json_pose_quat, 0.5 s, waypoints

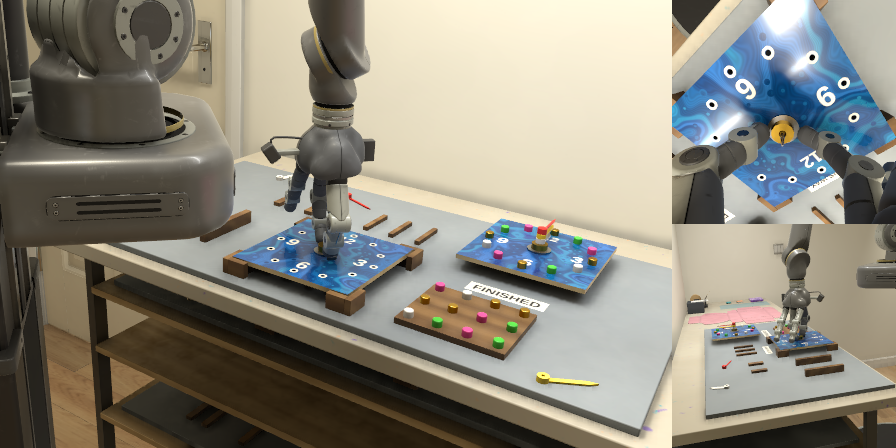R 351 261 62, 0 0 -100, 0 100 0, 30, tips 0 -28 176, 30 121 160, 0 25 178, -30 121 160. Base. Camera 70 -727 487, 27 89 -36, 96 -26 6
{"arm": {"position": [0.351, 0.261, 0.062], "rotation": [0.002, -0.001, 1.000, 0.000], "gripper": 0.030, "thumb": [0.000, -0.028, 0.176], "index": [0.030, 0.121, 0.160], "middle": [0.000, 0.025, 0.178], "ring": [-0.030, 0.121, 0.160]}, "base": [0.000, 0.000, 0.000]}

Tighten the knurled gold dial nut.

{"arm": {"position": [0.350, 0.260, 0.062], "rotation": [0.002, -0.543, 0.840, 0.001], "gripper": 0.031, "thumb": [0.000, -0.028, 0.175], "index": [0.030, 0.124, 0.157], "ring": [-0.030, 0.124, 0.157]}}
